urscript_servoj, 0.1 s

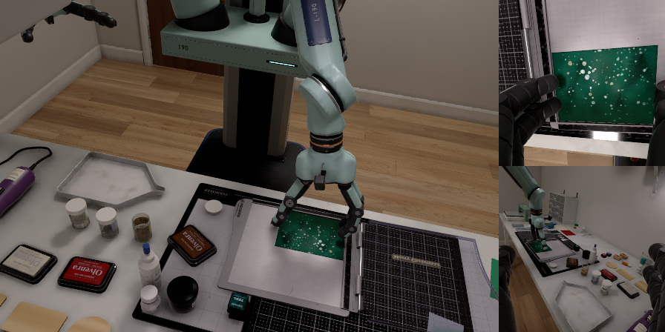R joints 41 22 -2 123 50 90 -100, 540 -302 304, 60 79 -7, 80 -60 11, 152, tips 0 -92 177, 15 90 178, -15 90 178. L joints -24 63 -52 83 15 42 57, 722 333 52, 16 17 -97, 3 -99 -17, 114, tips 0 100 174, 15 -37 178, -15 -37 178. Torso joints 480. Camera 1329 292 690, -75 -15 -65, -25 97 5
servoj([0.7154, 0.3832, -0.0286, 2.1458, 0.8715, 1.5792, -1.7420]) # right
rq_move(0) # right
set_thumb([0.000, -0.092, 0.177]) # right
set_index([0.015, 0.090, 0.178]) # right
set_middle([-0.015, 0.090, 0.178]) # right
servoj([-0.4120, 1.0993, -0.9055, 1.4451, 0.2627, 0.7394, 0.9932]) # left
rq_move(64) # left
set_thumb([0.000, 0.100, 0.174]) # left
set_index([0.015, -0.037, 0.178]) # left
set_middle([-0.015, -0.037, 0.178]) # left
set_torso([0.480])

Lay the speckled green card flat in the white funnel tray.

servoj([-0.4042, 1.0988, -0.8960, 1.4517, 0.2743, 0.7208, 0.9915]) # left
set_thumb([0.000, 0.099, 0.174]) # left
